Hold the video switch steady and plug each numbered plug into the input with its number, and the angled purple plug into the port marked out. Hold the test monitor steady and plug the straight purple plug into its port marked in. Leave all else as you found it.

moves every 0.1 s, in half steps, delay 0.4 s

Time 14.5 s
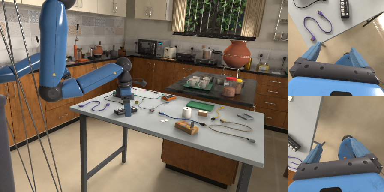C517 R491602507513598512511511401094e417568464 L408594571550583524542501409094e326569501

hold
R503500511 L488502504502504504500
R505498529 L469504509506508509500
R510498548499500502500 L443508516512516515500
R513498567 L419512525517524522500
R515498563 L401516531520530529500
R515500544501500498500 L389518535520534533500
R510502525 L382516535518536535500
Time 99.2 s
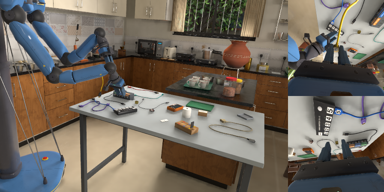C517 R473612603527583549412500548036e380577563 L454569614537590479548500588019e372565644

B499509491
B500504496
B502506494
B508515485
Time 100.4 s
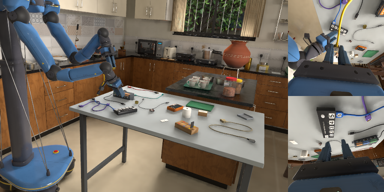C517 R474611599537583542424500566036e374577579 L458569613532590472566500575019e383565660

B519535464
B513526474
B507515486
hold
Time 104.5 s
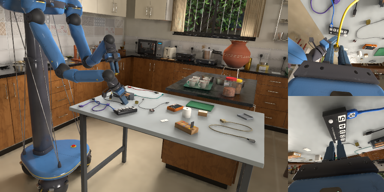C517 R482624594545583533441500580013e379577598 L461583618526590464580500560019e398576684

L529598480
L526588481
L521566485
L515540491
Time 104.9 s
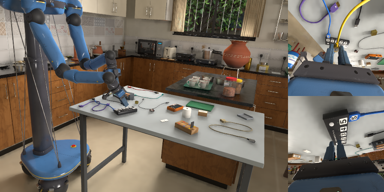C517 R483626594545583533441500580013e380577598 L464609617525591466580500559019e393579688

L508518495
hold
hold
hold
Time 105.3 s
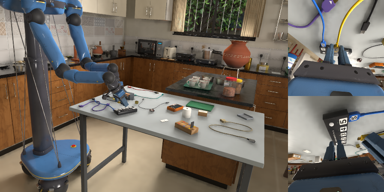C517 R483626594545583533441500580013e380577598 L469629613525591466580500559019e395578686

hold
hold
hold
hold
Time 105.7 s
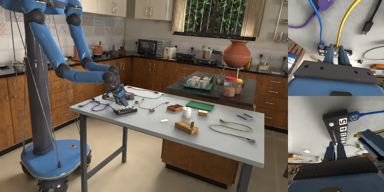C517 R483626594545583533441500580013e380577598 L470631612525591466580500560019e396577686

hold
R499514502 L502506497
R499528502 L504514493
R500530500 L505520491
R500526500 L507518493
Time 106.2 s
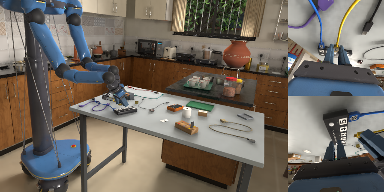C517 R483626594545583533441500580013e380577598 L470631612525591466580500560019e396577686

R497522501 L504518493
R494518501 L503516495
R494524501 L502508497
R493530500
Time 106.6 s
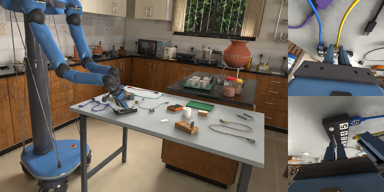C517 R483631594545583533441500580013e380577598 L471634611525591466580500560019e397576685

R492532502
hold
R493532503499498506500
hold
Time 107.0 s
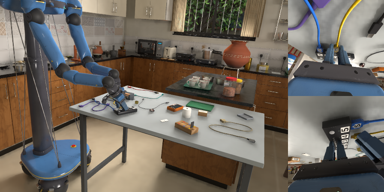C517 R483633594546582533441501580013e380576598 L471637610526590466580500560019e399575683

hold
hold
hold
L506504499
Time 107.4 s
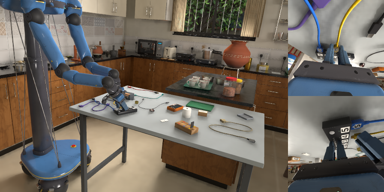C517 R483633594547582534440501580013e380577598 L471637610526590466580500560019e399575683

L509506496
hold
hold
hold
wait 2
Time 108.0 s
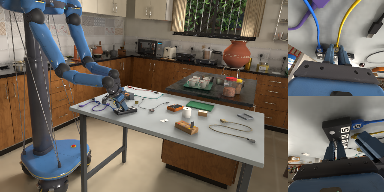C517 R483633594547582534440501580013e380577598 L472637610526590466580500559019e399575683

hold
L505504496498500499500
L506502494497500498500
L507502493
L508504491
L509504489
L511502490
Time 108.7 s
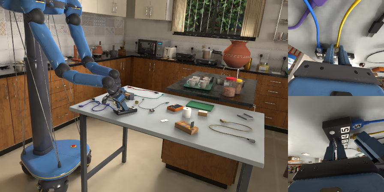C517 R483633594547582534440501580013e380577598 L472637609526590465580500560019e399575683

L511502490
L513500487
L515502483
L517502480497498498500
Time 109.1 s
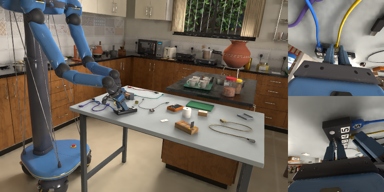C517 R483633594547582534440501580013e380577598 L473637608527590465580500560019e400574682

R493532503 L522502476
L524500472
hold
hold
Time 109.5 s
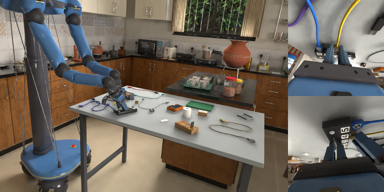C517 R483633594547582533440502580012e380576598 L473637608525590466580500559019e401573681

L506502494
L501502498
L497502505
L495502509
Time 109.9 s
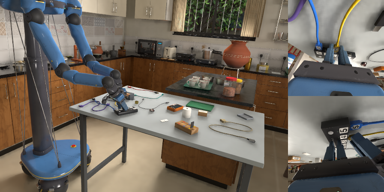C517 R483633594547582533440502580012e380577598 L475637606526590466580500560019e403571679

R492532505500500504500 L493502507
hold
R492532505 L503502499
hold
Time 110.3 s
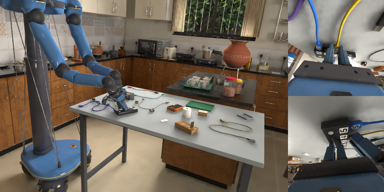C517 R483633594547582533440501580012e380577598 L475637606527589464580500560019e401572680

hold
hold
hold
hold
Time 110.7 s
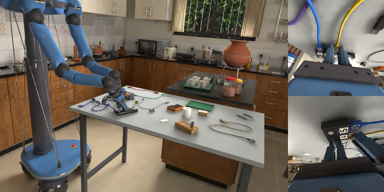C517 R483633594547582533441502580012e380577598 L474637607527589464580500560019e400574682

hold
L504502500504502505500
L506502499509504508500
L507502497
L506502494
L506504494502500501500
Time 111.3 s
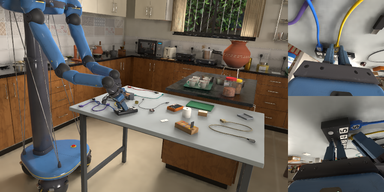C517 R483633594547582533441502580012e380577598 L474637607526590465580500560019e400574682

L509502494
L510502492
L508504491
L508504491
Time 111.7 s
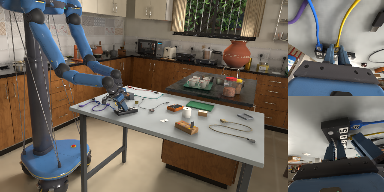C517 R483633594547582533441502580012e380577598 L474637607523592468581500559019e403571679

L510504492
L510504492
hold
hold
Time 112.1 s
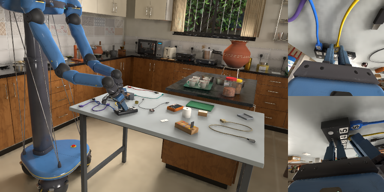C517 R483633594547582533441502580012e380577598 L475637606523592468581500559019e404569678

hold
L511504490
L513504487
L515504483
L516504482
L517504480
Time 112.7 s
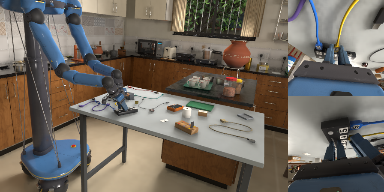C517 R483633594547582533441502580012e380577598 L475637606523592468581500558019e405569677

L519504477
L522504476
hold
hold
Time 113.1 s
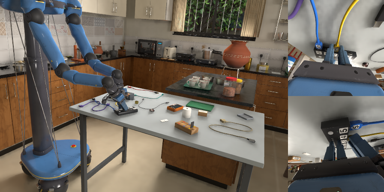C517 R483633594547582533441502580012e380577598 L476637605522593469581500558019e406567676

L512502488
L503502499
L498502503
L497502505
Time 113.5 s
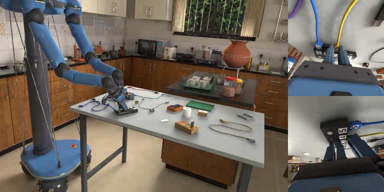C517 R482633594547582532441503581011e380577598 L476637605521593470581500558019e407565675

hold
hold
hold
hold
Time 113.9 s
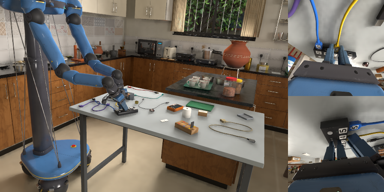C517 R483633594547582533441501580012e380577598 L476637605523592468581500558019e405568676

hold
L499502502
L501502498501500503512
hold
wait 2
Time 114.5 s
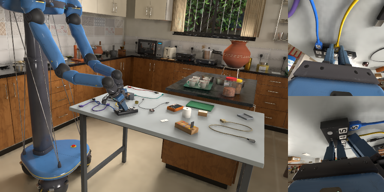C517 R483633594547582533441501580012e380577598 L476637605524592468581500558019e405568677

R494530506
R494520506 L504504500500500500500
R497504505 L504500500
R499486506 L500484504
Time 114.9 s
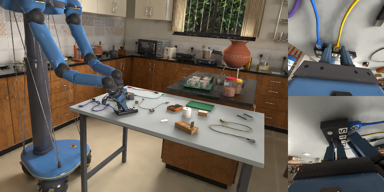C517 R483633594547582533441502580012e380577598 L476637605523592468581500558031e406568676

R501466503 L491464511
R502446501 L488440516
R499442502 L490424524499496502500
R499454502 L505424550498476508500
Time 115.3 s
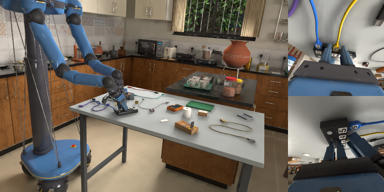C517 R482633594545583533440500580013e380577598 L477637605523592468581500558031e405568677

R500470500 L523434577496456514500
L533444595497444517500
R502498501 L535452604497440517500
L534458608497438517500
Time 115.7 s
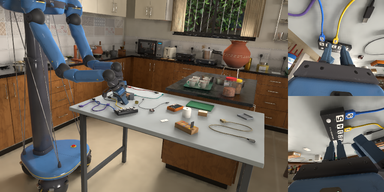C517 R483622594545583533440500580013e380577598 L474623610523592468579502561031e402572681

L533464610498436515512
L533468610499436513500
L535472611501436510513
L536478614502436508500
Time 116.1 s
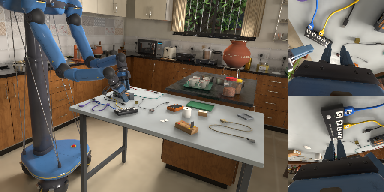C517 R483619594545583533440500580013e380577598 L481610631524594475546512588031e403575688

R500500500 L536482614501436506500
L534486613502436504500
L531488610503436502500
L527492608503438502500
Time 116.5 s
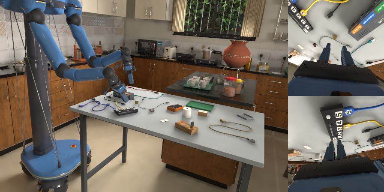C517 R483619594545583533440500580013e380577598 L489603655525596486498515599043e406575695

L525496605502438504500
L521502600502438504500
L515504594502438504500
L508508587502438504500
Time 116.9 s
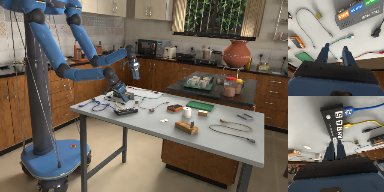C517 R483619594545583533440500580013e380577598 L496600680526597500451514586044e410575701

L502512584501438506500
L497518578501438506500
L493522573503438507500
L488526565503440507500
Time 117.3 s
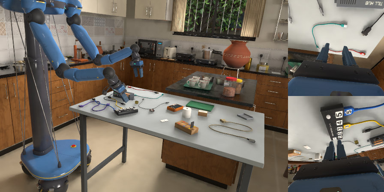C517 R483619594545583533440500580013e380577598 L500601702520597512416510553044e414572707

L484528561505440508500
L479532560505440508500
L477532556506442509500
L475534553508442510500
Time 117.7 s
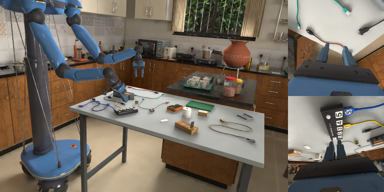C517 R483619594545583533440500580013e380577598 L499605719507598520400505508044e418570712

L471538550508442510500
L470540549511442509500
L472538546513444510500
L472536542513450510500
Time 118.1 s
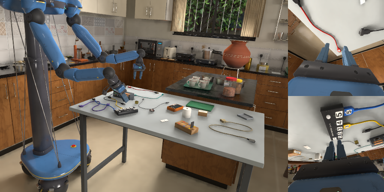C517 R483619594545583533440500580013e380577598 L495613732490597523407500463044e421568717

L474532535511456509500
L480524525509466505500
L488514516505478503500
L493506507503490502500
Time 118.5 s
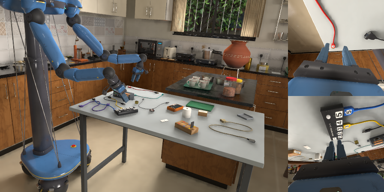C517 R483619594545583533440500580013e380577598 L488622743472593523432498426044e425565721

hold
L500500500
hold
hold
